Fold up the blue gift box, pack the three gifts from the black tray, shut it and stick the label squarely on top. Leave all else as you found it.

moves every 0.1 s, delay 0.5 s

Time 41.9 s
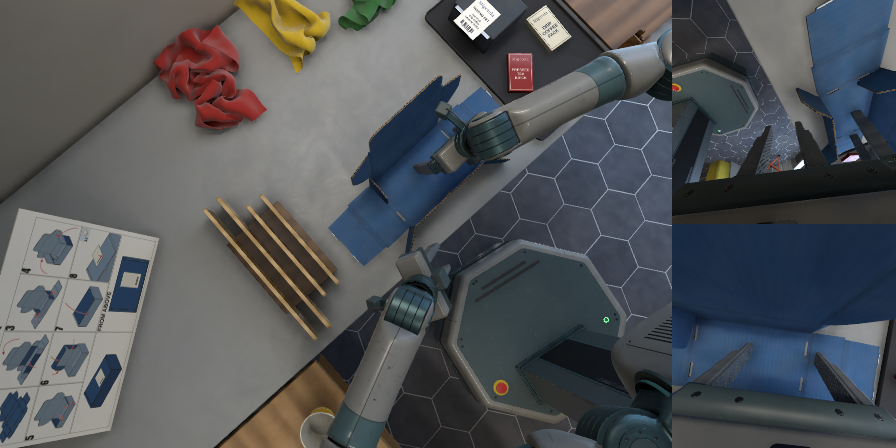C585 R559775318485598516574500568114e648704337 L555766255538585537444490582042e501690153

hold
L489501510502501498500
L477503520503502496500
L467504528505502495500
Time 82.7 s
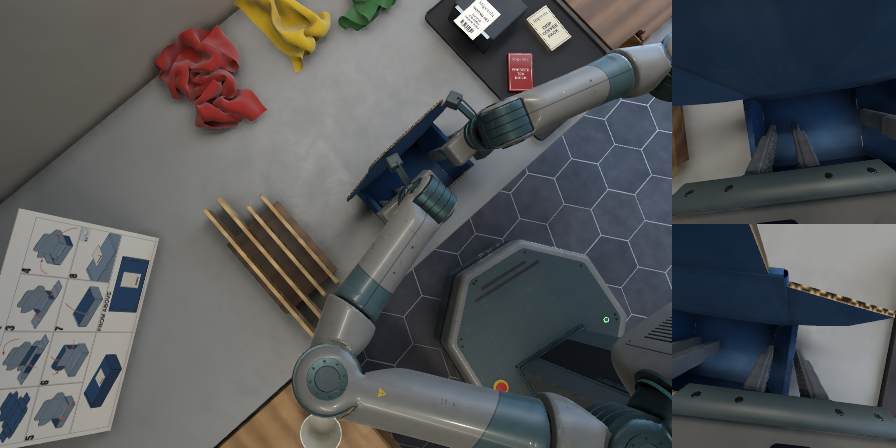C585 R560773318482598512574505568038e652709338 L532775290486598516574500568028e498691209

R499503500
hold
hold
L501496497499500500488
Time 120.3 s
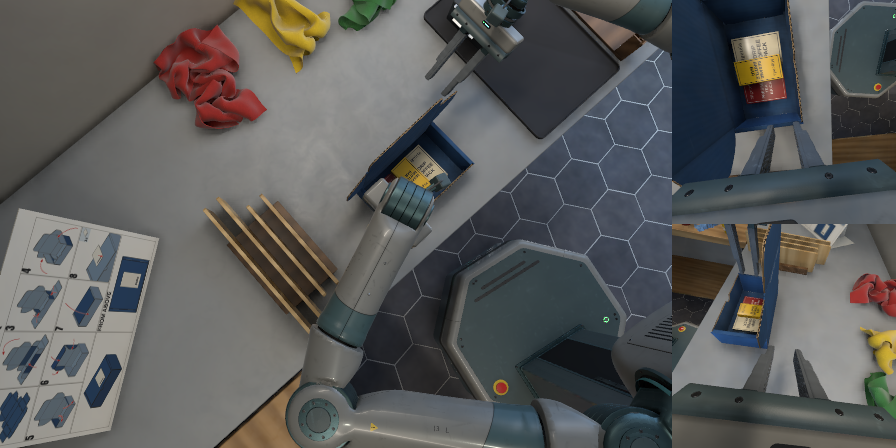C585 R553749345452575456432500574036e665706345 L528760275500600500568500427034e496694196

L500508499
L500509499
hold
hold
L500509499
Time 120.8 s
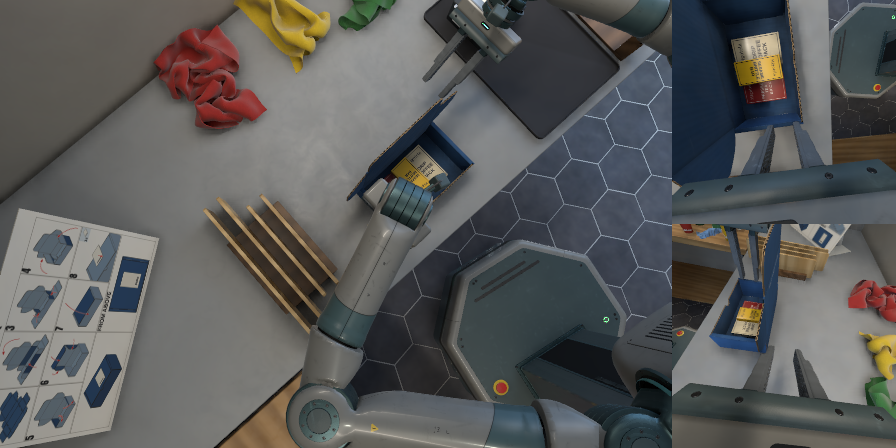C585 R552748344451574455432500573036e665707345 L528760276501600501568500427034e496694196

R504500495498500502500 L500510499
R512500486494500506500
R519500478492500508500e535525505 L500511499
R521500471492500508500e539528504
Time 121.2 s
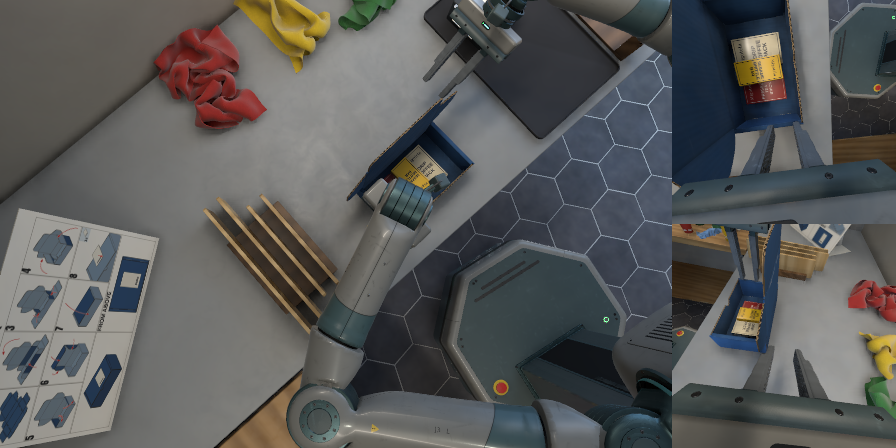C585 R553748344450574455432499573036e665707345 L528760276501600501568500427034e496694196

R515499468494500507500e530521503
R503499466
R490499466
R479499468
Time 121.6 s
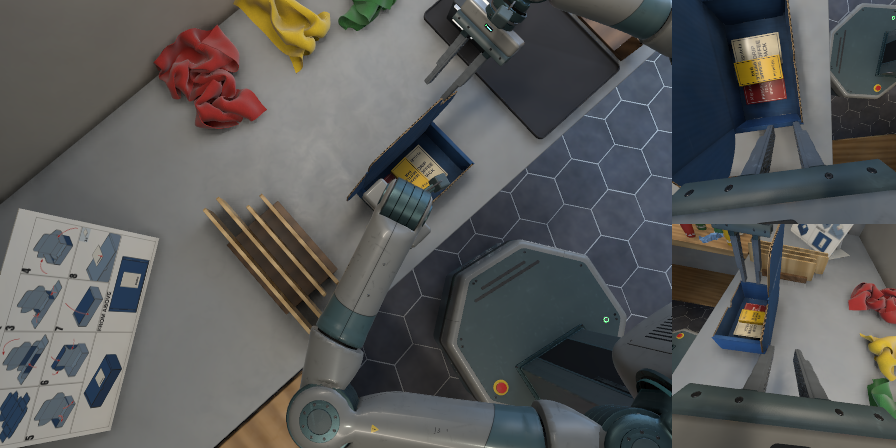C585 R554748342448571453432500574036e667709345 L528760276501600501568500427034e497694196

R472499472
R468499478
R472500485
R480500491
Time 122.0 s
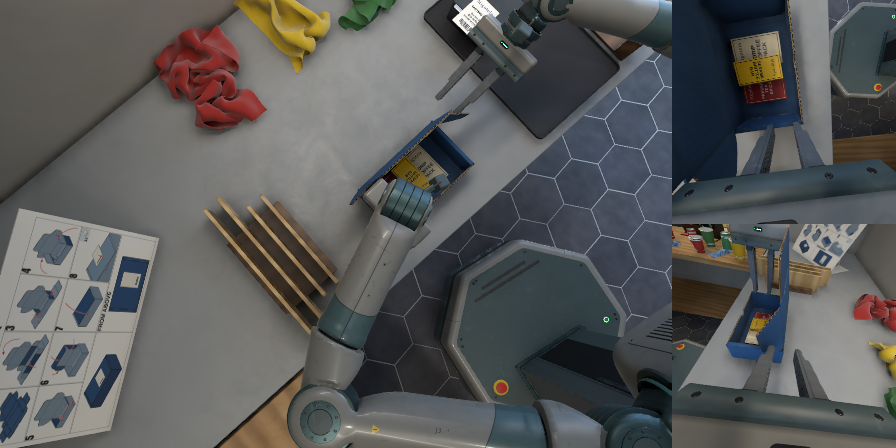C585 R558748333443565449433499574036e678716346 L528760275500600501568500426034e496694196

hold
hold
hold
hold
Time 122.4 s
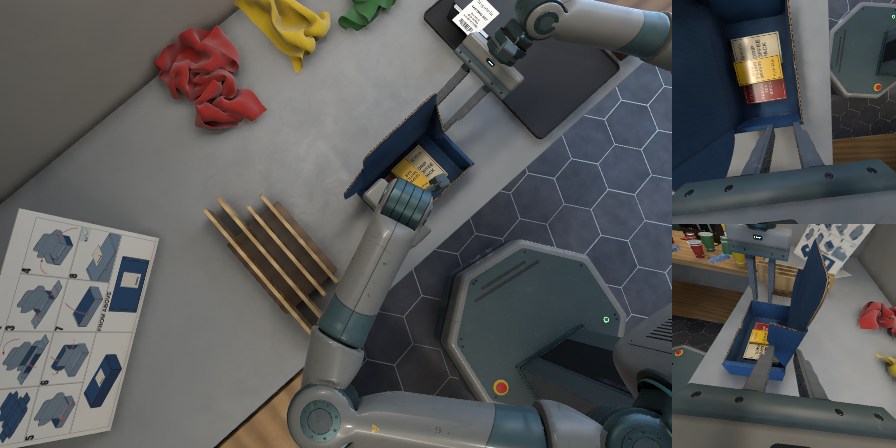C585 R550748325443564448432499573036e672717344 L528760276501600501568500426034e497694196

R500500500500500500464
hold
R500500500
hold
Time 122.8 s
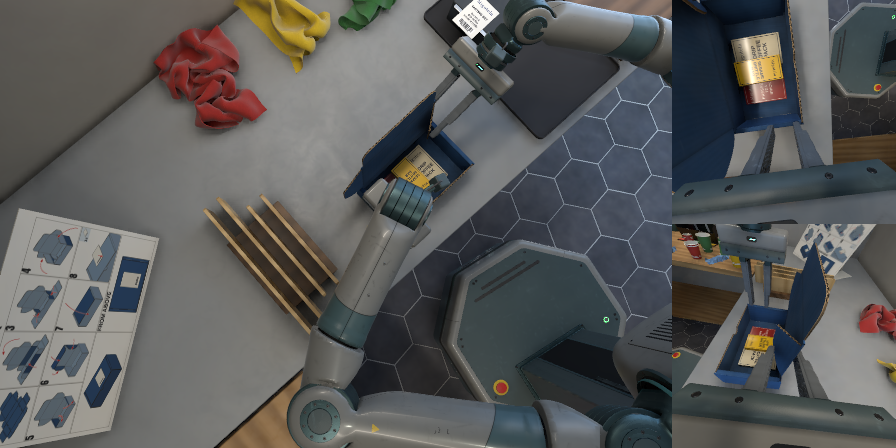C585 R547748323443564448432499573036e668716343 L528760276501600501568500426034e497694196

hold
hold
R498501501500502500530
R500499504500502499500
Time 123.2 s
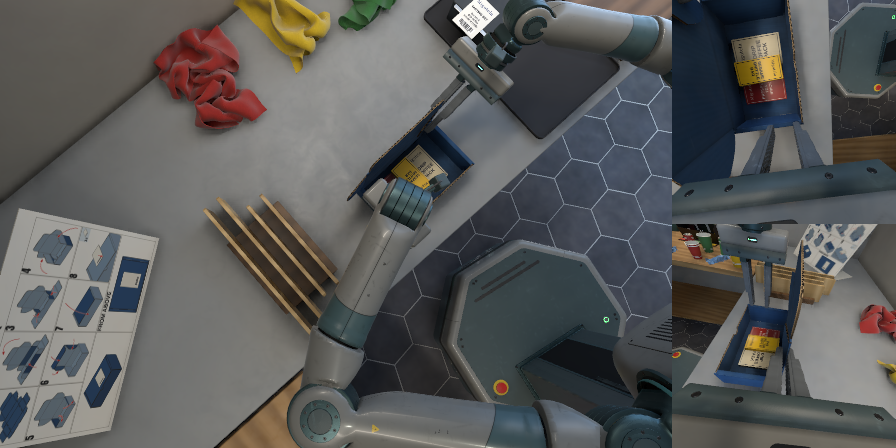C585 R547748323444564448432500573006e667716343 L528760276501600501568500426034e497694196

R512490513503502496500
R527479524506501493500e515472515
R540475526510501490500e522463520 L501508498500500501500
R548479520512500487500e525460520 L501505497502500500500
R552493500515500483500 L502498496505500499500
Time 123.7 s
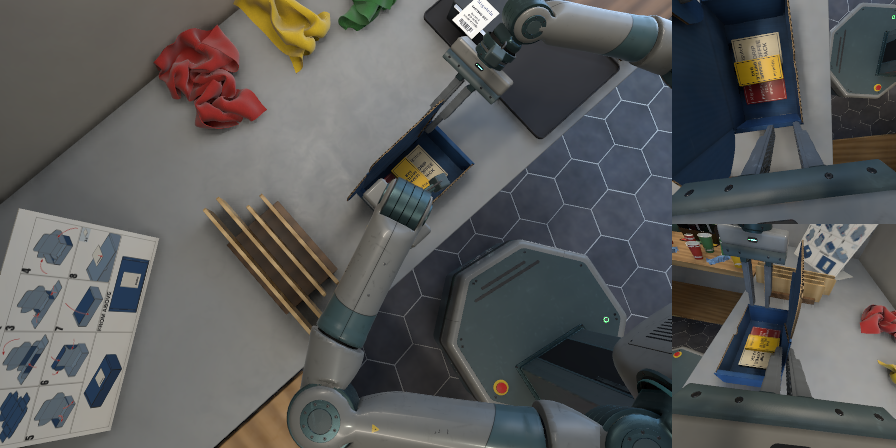C585 R547748323444564448432500573024e667716343 L528760276501600501568500426034e497694196

R554506482518500480500 L502490494509500497500
R552516468520500479500 L500483493512500495503
R547520464521500479500 L493477494514500492500
R530522466523501482500 L478477496516500485500
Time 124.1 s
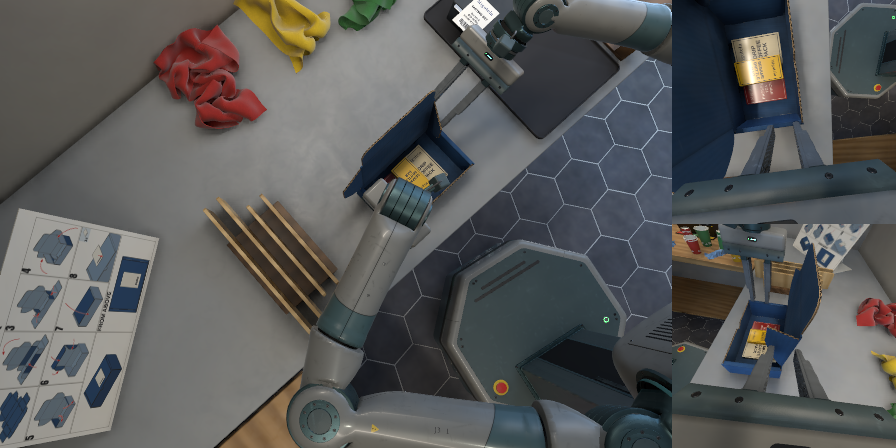C585 R554743329448571453433500574036e673707348 L528760276501600501568500426034e496694196

R511523470524501484500 L461479499517500479500
R496523473525501487500 L447480501519500474500
R489521475524501488500 L443480501519500474500
R492515482518501492500 L456484501515500481500
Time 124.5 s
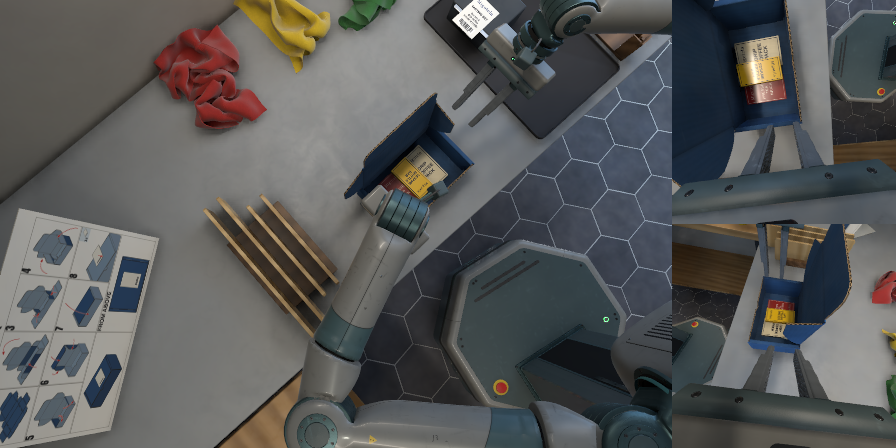C585 R568744326462586466433500575036e678700351 L528758275504600508568503426037e496694189

L475489501510500489500
hold
R502500500502500500500
R501500500501500500500 L501498500
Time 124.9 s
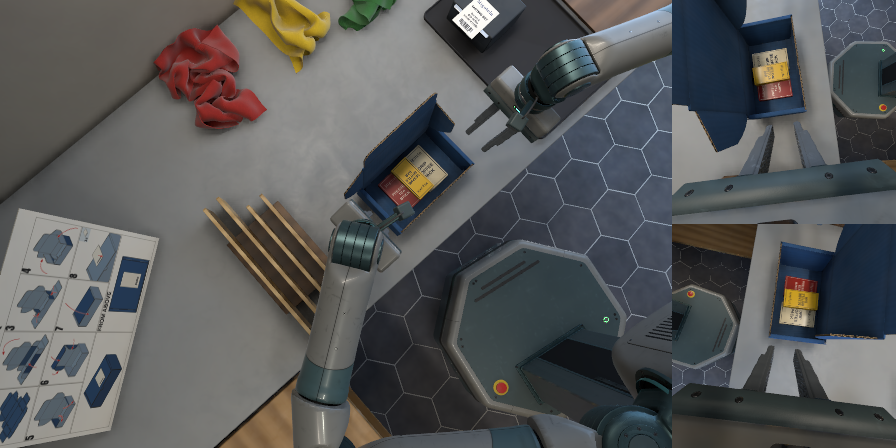C585 R574752315480598493434492574036e665692348 L517751274527593526568501427037e497692169

hold
R500500499500500499500 L498499501
R499502502499500496500 L489500513
R498504504497500493500 L478500527e495503533
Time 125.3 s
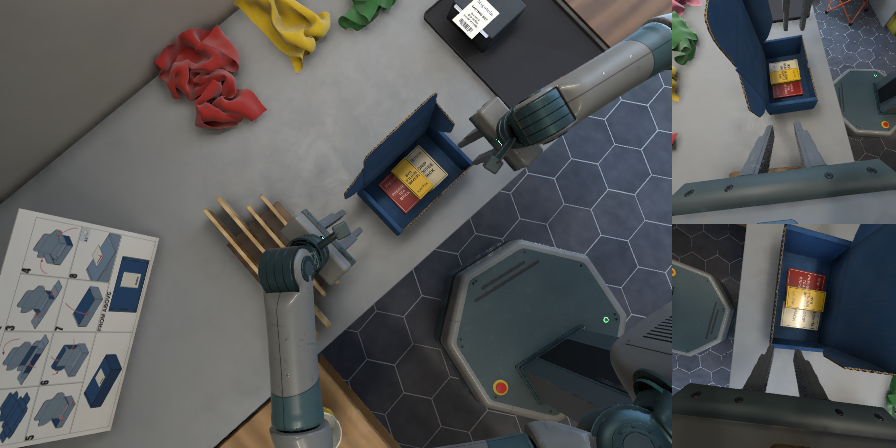C585 R572755312485599505434486574036e659690345 L508748274539585536568500427037e498692166

R497507505496499490500 L470500537e494505546
R497508505496499490500 L468501541500500499500
R498509504497499491500 L476501538502500498500
R499508502498500493500 L488500533505499495500
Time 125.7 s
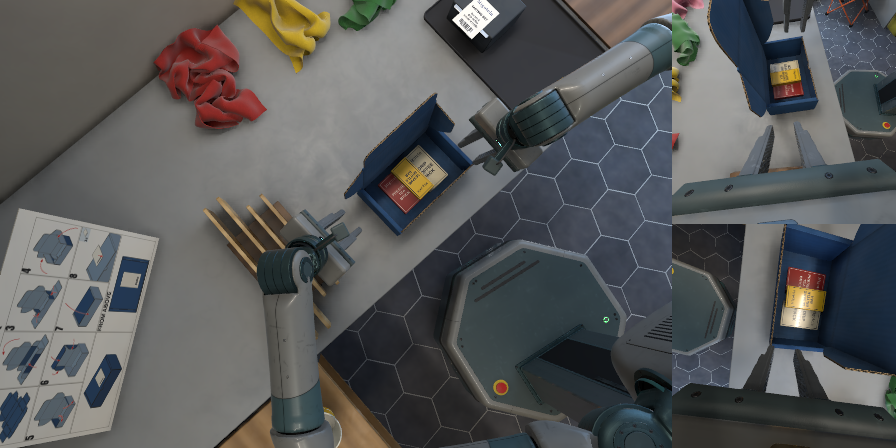C585 R572755312486599506434486573036e658690345 L507748274539585536568500427037e498692167

R500509501499500496500 L502499527509499492500
R501509500 L512499522511499490500
R501507500 L512499514
R501506500 L508498508505500495500
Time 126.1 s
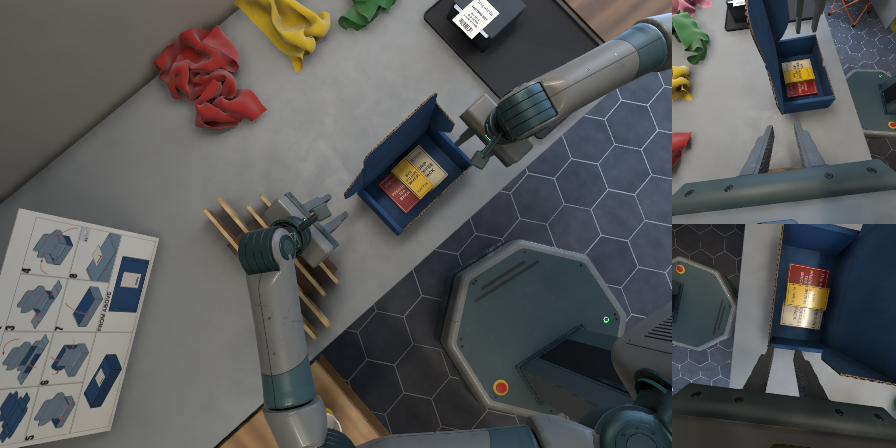C585 R571758314496600502432496573036e653690342 L498748285540584536568499427037e496694181

hold
L502499501501500499500
hold
hold
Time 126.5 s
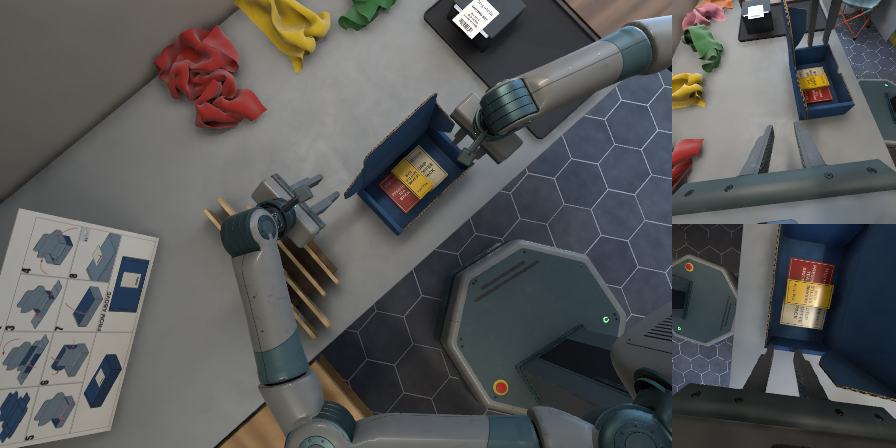C585 R570760314500600500432500573036e651691341 L498748294547577543568500427037e497698184

hold
R502508500
R502510500
hold
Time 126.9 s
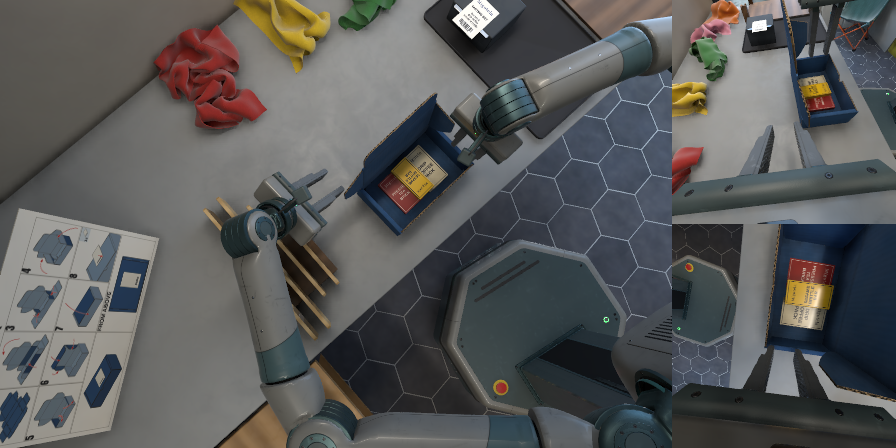C585 R570760314500600500432500573036e651691341 L499748295549575545568500427037e497698185

hold
L501500501
R502511500 L506500497502500498500
R502512500 L514500489506500494500
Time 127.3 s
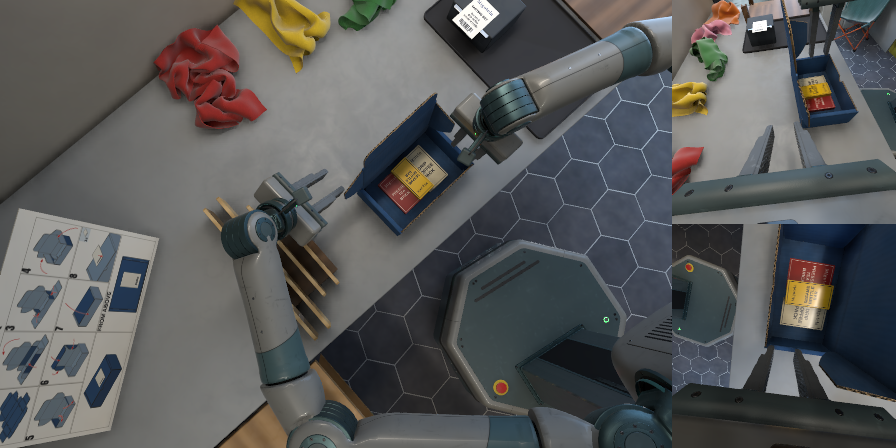C585 R570760314500600500432500573036e651691341 L499748295549574546568500427037e497698184

L523500482508500492500
L528499479508500491500
L532499485506500493500
L534499496
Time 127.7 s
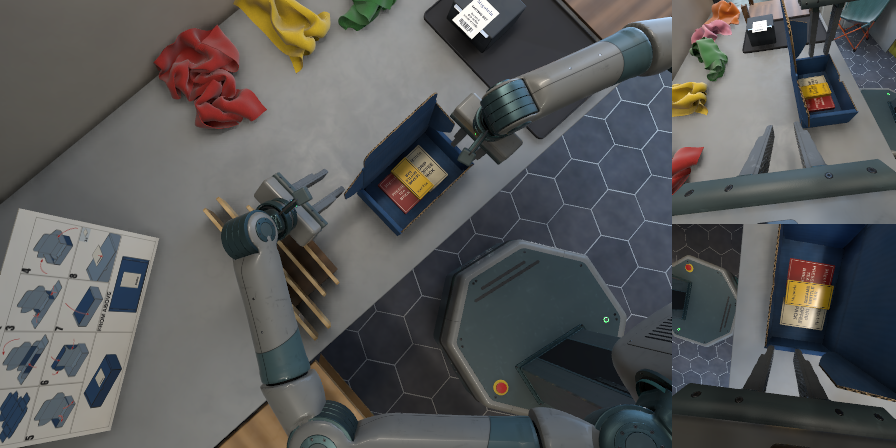C585 R570760314500600500432500573036e651691341 L500748295549574546568500427037e497699184

L535499508
L534499519e499503512
L529499527e498503522
L524499531
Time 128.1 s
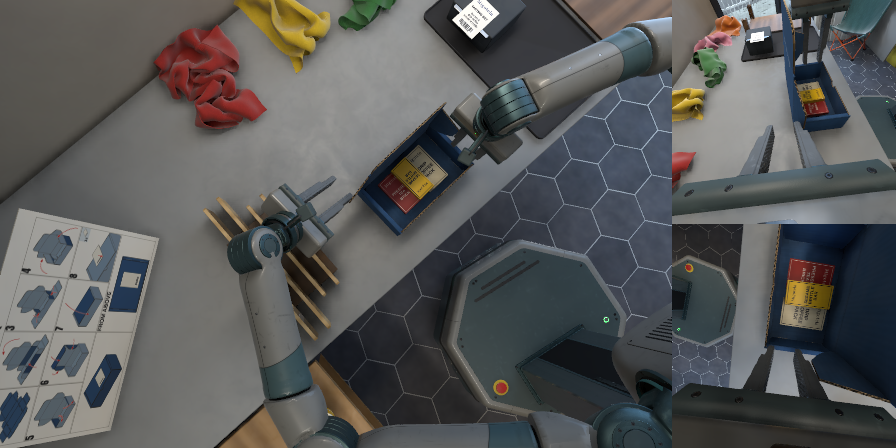C585 R570760314500600500432500573036e651691341 L506749290554567551569500427037e498700174

L518499527
L511499519
hold
hold
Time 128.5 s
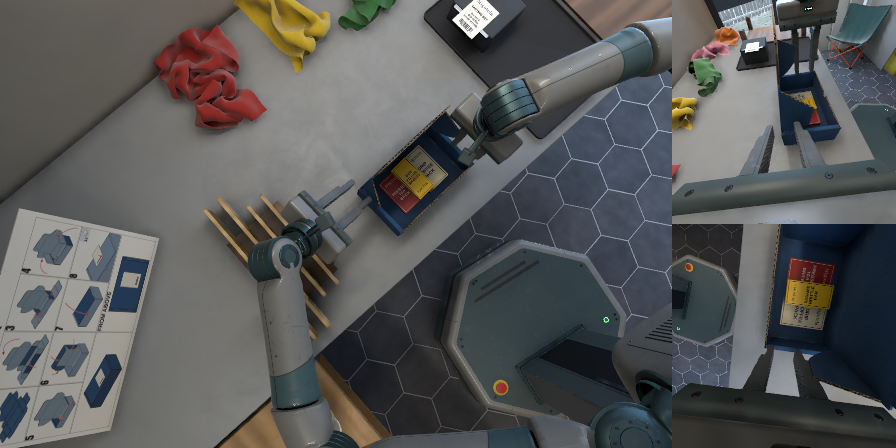C585 R570760314500600500432500573036e651691341 L515749291555565552568500427037e498701173

hold
L501500501501500500463
hold
hold
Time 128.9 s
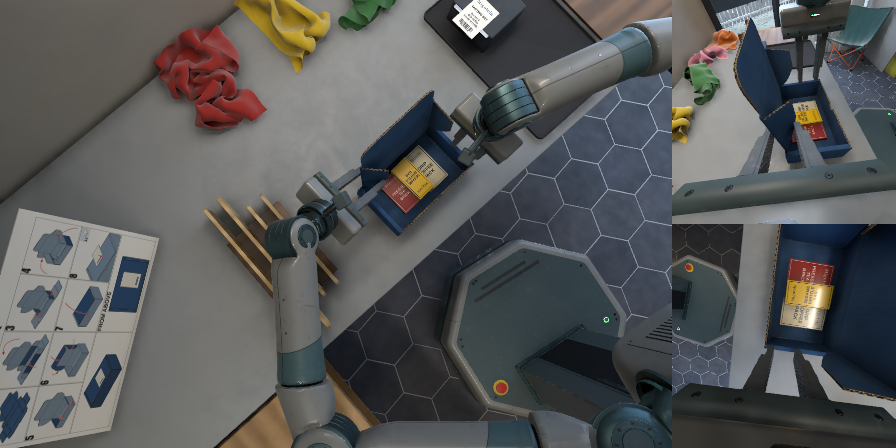C585 R570760314500600500432500573036e651691341 L521748299556564552568500427037e498702181

hold
hold
hold
L500500501499498500529
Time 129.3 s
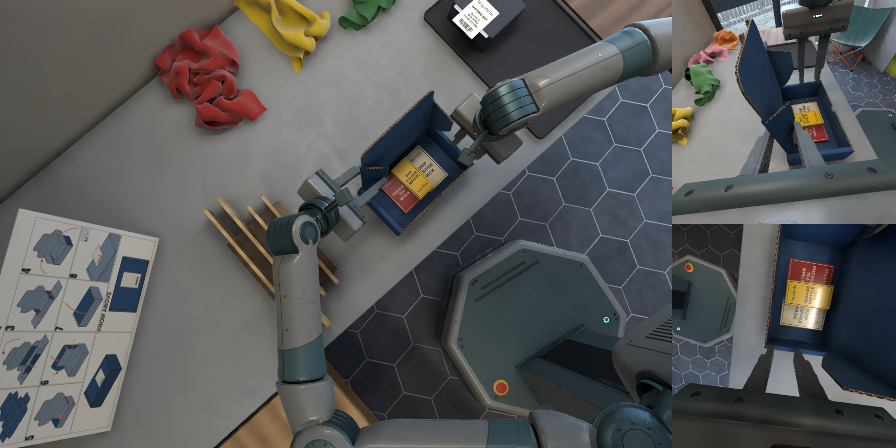C585 R570760314500600500432500573036e651691341 L521748300556564552568500427030e498702181

L497499499499498500540
L487489489499498500533
L476478477500498500515
R502512500500500500500 L469468470500499501500
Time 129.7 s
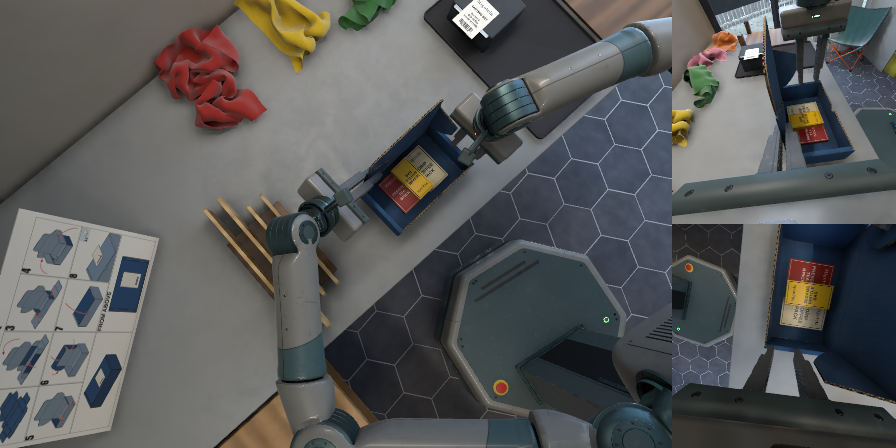C585 R570760314500600500432500573036e651691341 L521748300557564552567500426007e498702181

R502511500499500501500 L470464470498499502500
R503511501497500503500 L482459483494500506500
R503510501494500506500 L496456498490500510500
R504509501492500509500 L511455512487501513500e494473533
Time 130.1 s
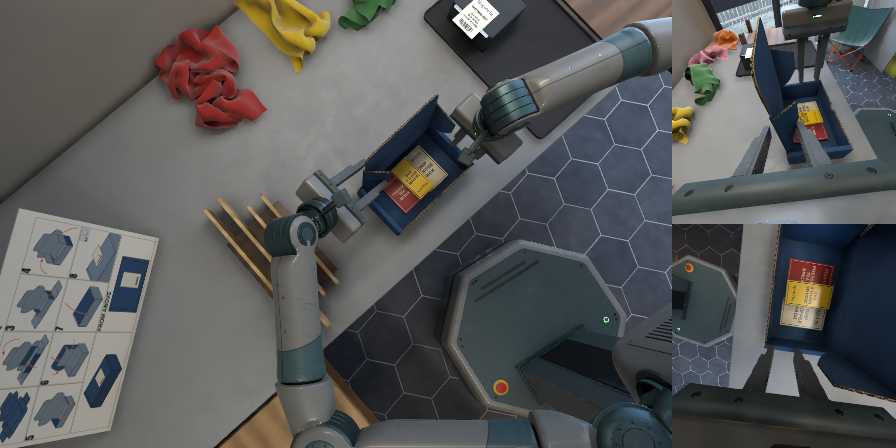C585 R570760314500600500432500573036e651691341 L519747298556565552568500427060e497702180

R504509501490500511500 L520458521486500514500e495475544
R504509501488500513500 L529470529487500514500e496478552
R504509501487500514500e536526512 L536484535489500512500e500484558
R503510501487500514500 L542496539490500511500
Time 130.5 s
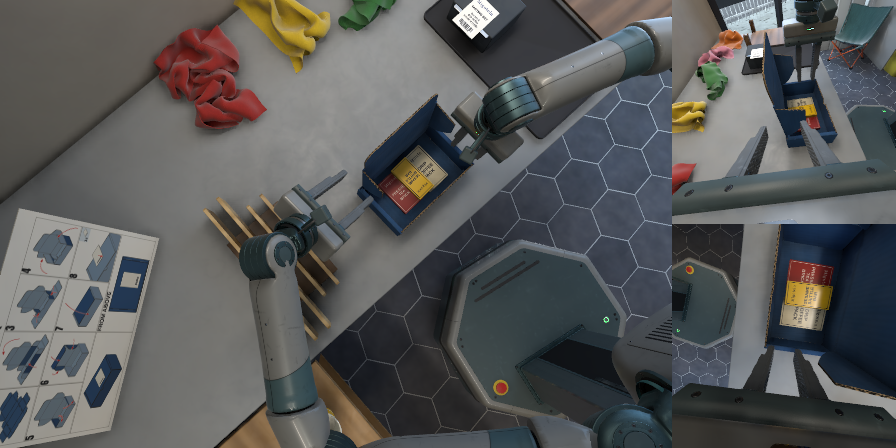C585 R570760314496600497432500573036e654693342 L511734290552569550569500428060e497695175

R503510500487500513500 L542501540491500509500
R503510500491501510500 L532502530494500507500
R503509500495501505500 L519502517
R503509500 L508500507
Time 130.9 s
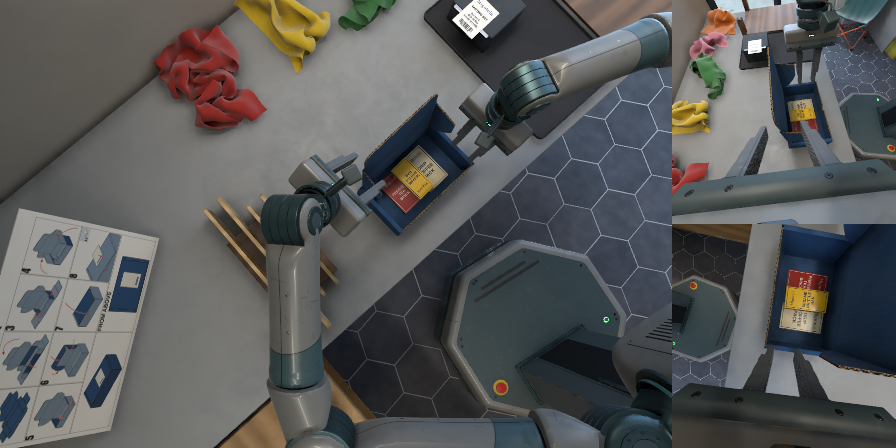C585 R570760314483597484431500573036e664699346 L518724298541582539569500428060e495688189

hold
hold
hold
hold
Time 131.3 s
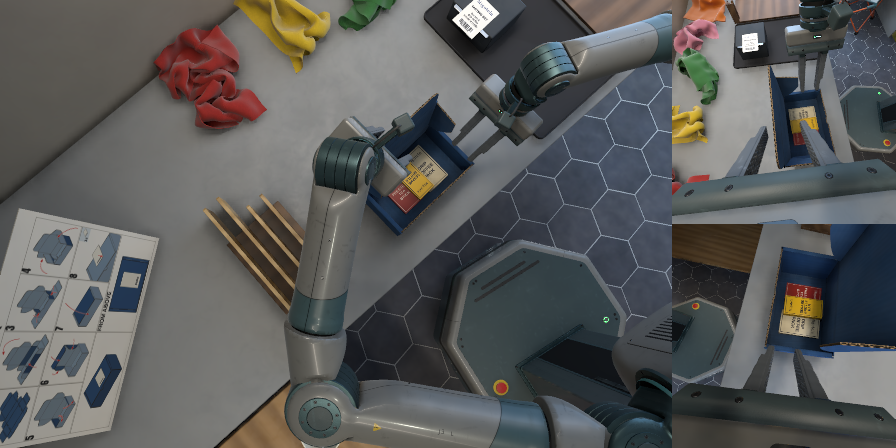C585 R570761314470591473432499573036e674705348 L529725308534588532569500428060e497685204

hold
L501500501
hold
hold
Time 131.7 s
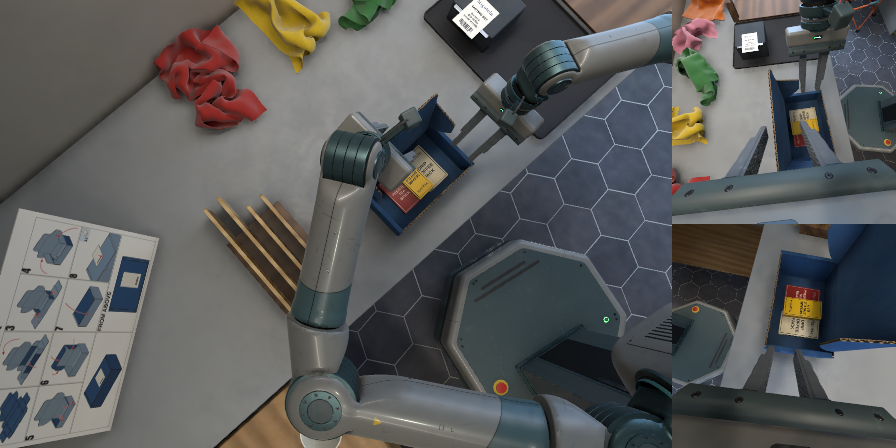C585 R570761314469591472432499573036e674705348 L530725309534588532569500428060e497685205

R503510500
R503513500
R503514500
R504515501
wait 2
L501500500500500500460
R504516501 L501500500501501501460
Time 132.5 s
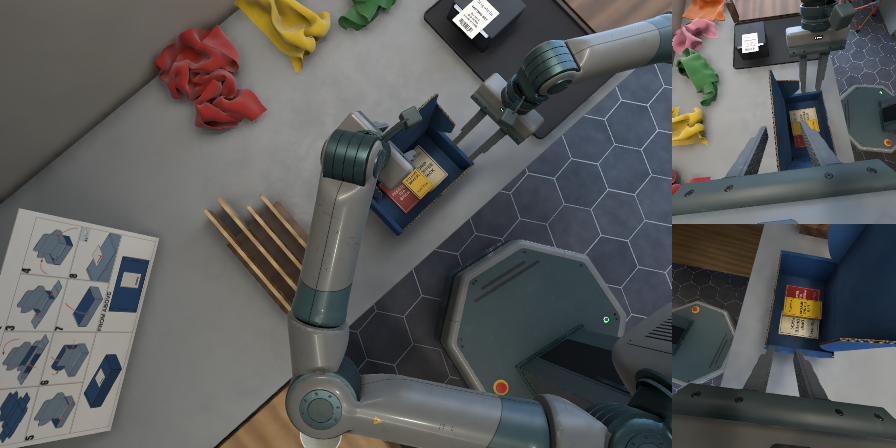C585 R570761314469591472432499573036e674706348 L530725309534588532569500428060e497685205

R504518501 L499501503509501508460
L495502506517501516478
L493503508524500523500
L491503510527500526500
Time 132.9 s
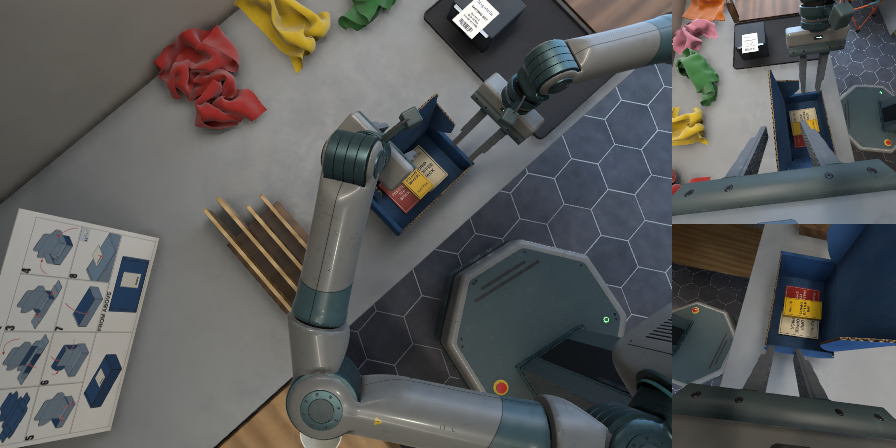C585 R570761314469591471432499573036e675706348 L530725309534588532569500428060e497686205

L489506512528500527500
L488509513529500528500
L488510513529500528500
L489511512529500528500
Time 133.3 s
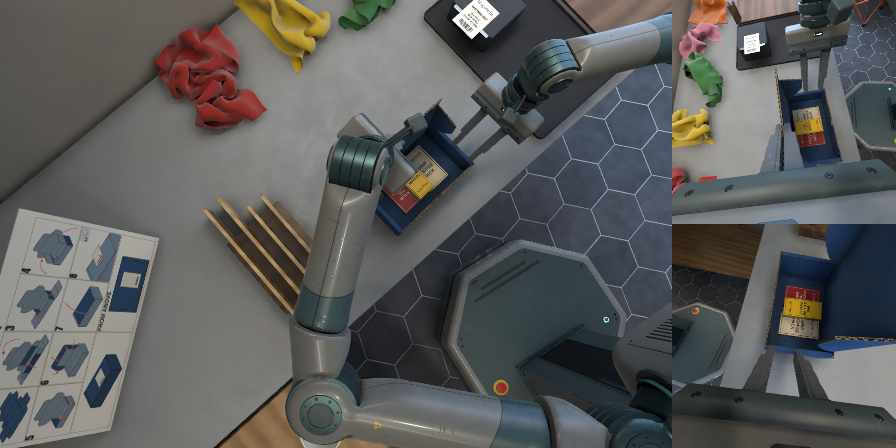C585 R570761314468590471432499573036e675706348 L529725310526587541568514428002e496687200

L490513511527500526500
L491514511526500525500e506536481
L492514510525500524500e508540484
L493515509525500524500e511544487
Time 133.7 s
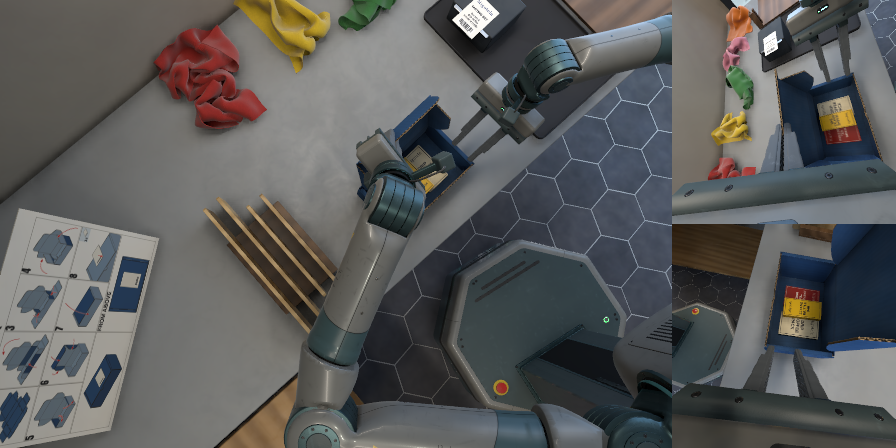C585 R570761314468590471432500573036e675707348 L526727313502575567558553438002e496692189

L495513507520500520500e510539490
L498509504513500513500e508528494
Le504515497
hold
